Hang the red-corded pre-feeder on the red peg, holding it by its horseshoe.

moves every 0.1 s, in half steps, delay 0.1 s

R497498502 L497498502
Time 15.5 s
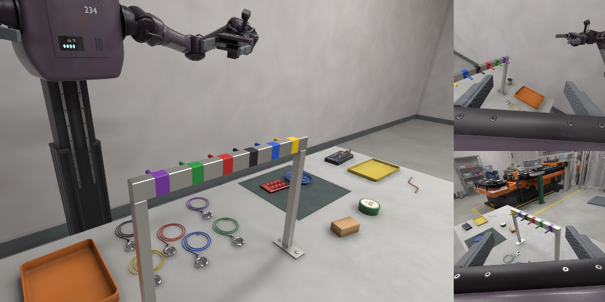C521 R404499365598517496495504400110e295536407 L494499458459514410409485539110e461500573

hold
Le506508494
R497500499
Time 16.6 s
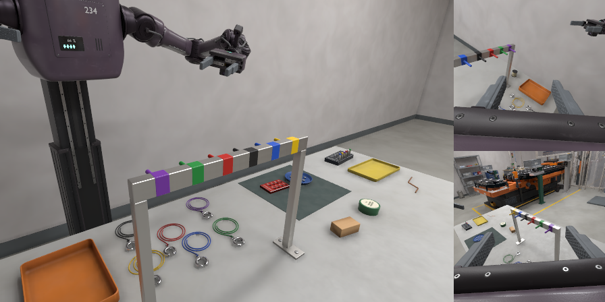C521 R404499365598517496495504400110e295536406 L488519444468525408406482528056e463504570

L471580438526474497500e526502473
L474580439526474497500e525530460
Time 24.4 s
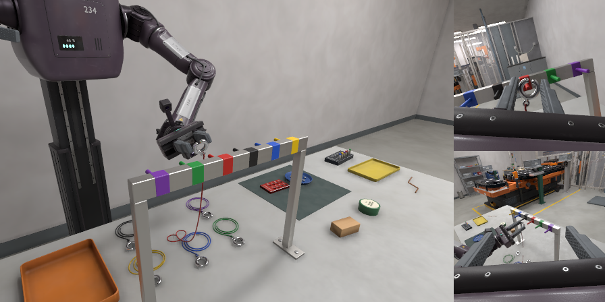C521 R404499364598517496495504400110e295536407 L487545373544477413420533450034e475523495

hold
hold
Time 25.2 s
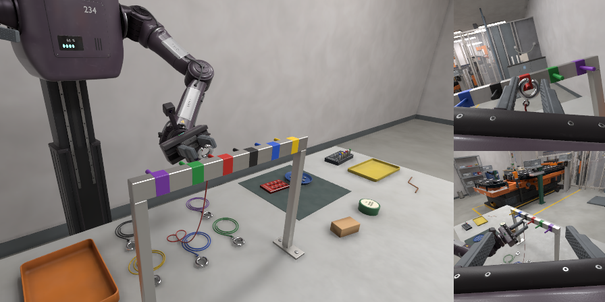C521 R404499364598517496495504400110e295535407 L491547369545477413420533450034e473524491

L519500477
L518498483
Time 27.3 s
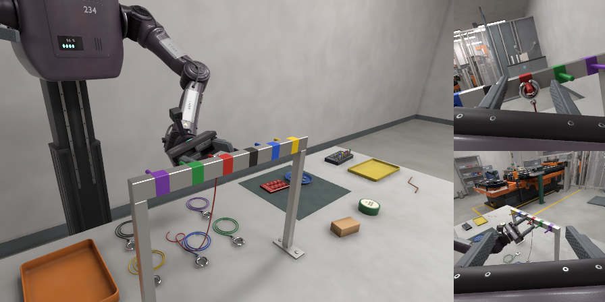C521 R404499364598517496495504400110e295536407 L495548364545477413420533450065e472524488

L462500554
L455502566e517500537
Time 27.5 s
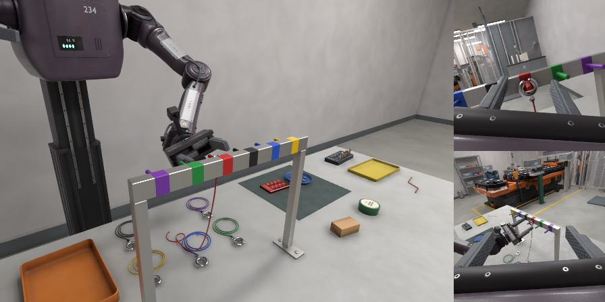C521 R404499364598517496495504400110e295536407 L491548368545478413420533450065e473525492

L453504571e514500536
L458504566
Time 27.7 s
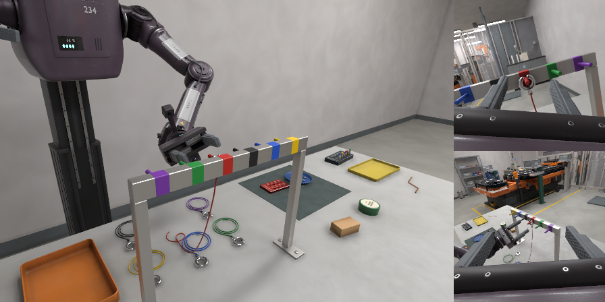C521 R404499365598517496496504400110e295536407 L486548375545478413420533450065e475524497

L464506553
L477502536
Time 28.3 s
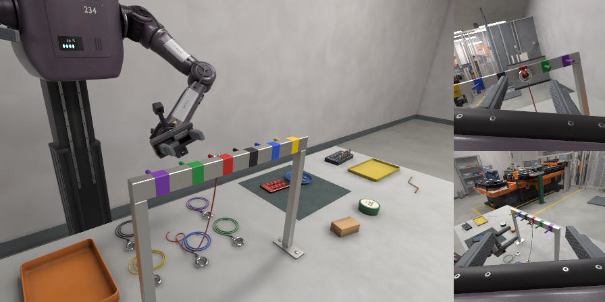C521 R404499364598517496495504400110e295536407 L479550385545478413420533450065e475525501

hold
hold
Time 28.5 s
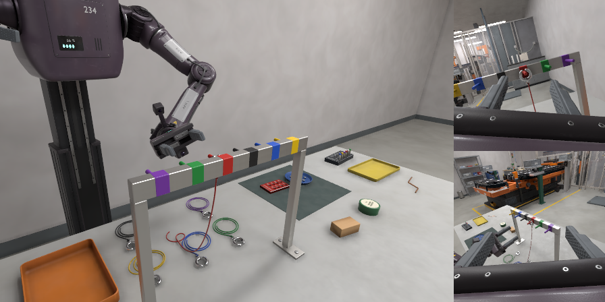C521 R404499364598517496495504400110e295536407 L479550385545478413420533450065e475525501

hold
hold
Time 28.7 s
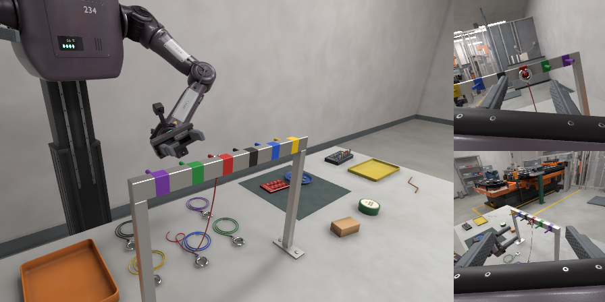C521 R404499364598517496495504400110e295536407 L479550385545477413420533450065e475526501

hold
hold
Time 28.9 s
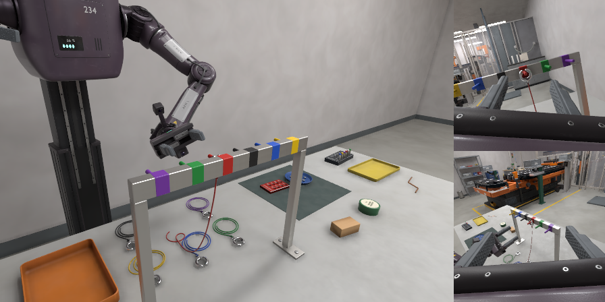C521 R404499364598517496495504400110e295536407 L479550385545477413420533450065e475526501

hold
hold
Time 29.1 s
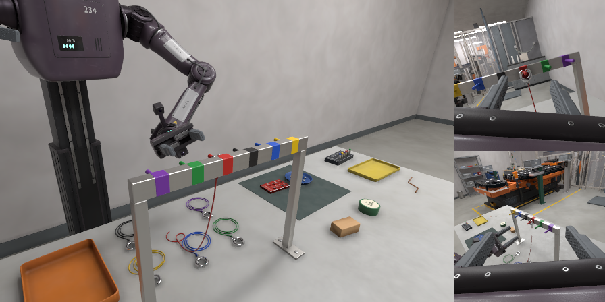C521 R404499364598517496495504400110e295536407 L479550385545477413420533450065e475526501

hold
hold
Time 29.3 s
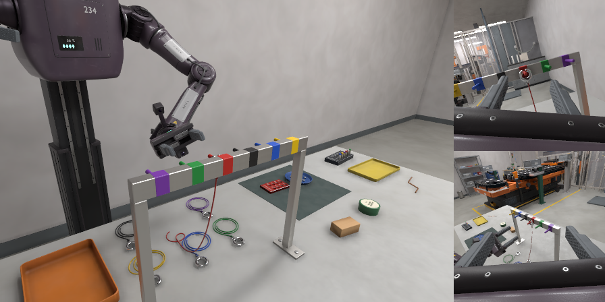C521 R404499364598517496495504400110e295536407 L479550385545477413420533450065e475525501

hold
hold
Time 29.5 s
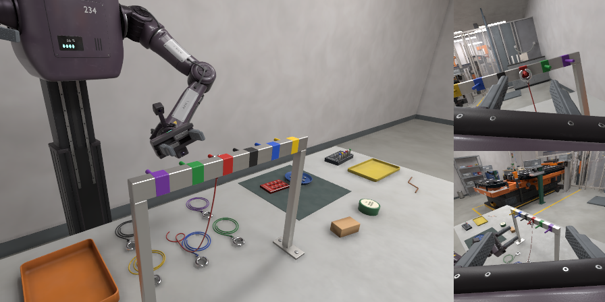C521 R404499364598517496495504400110e295536407 L479550385545477413420533450065e475525501

hold
hold
hold
hold
hold
hold
hold
L499498503
done
